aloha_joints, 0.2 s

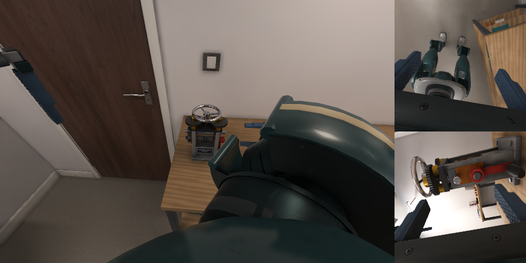R joints 120 136 -136 70 -12 85 -30, 188 -569 135, 86 51 -2, -1 -2 -100, 95. L joints 129 9 -90 88 -52 97 -99, 351 -32 445, 0 0 -100, 0 -100 0, 110. Torso joints 494. Base. Head -54 41. Camera 78 -68 569, 44 -61 -66, -81 -58 0
[2.248, 0.160, -1.566, 1.534, -0.903, 1.697, -1.721, 1.00, 2.095, 2.378, -2.380, 1.219, -0.206, 1.479, -0.522, 0.87, 0.494, 0.000, 0.000, 0.000, -0.947, 0.722]

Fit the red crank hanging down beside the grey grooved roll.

[2.248, 0.160, -1.565, 1.535, -0.903, 1.697, -1.721, 1.00, 2.042, 2.381, -2.322, 1.215, -0.186, 1.520, -0.501, 0.98, 0.494, 0.000, 0.000, 0.000, -0.946, 0.721]
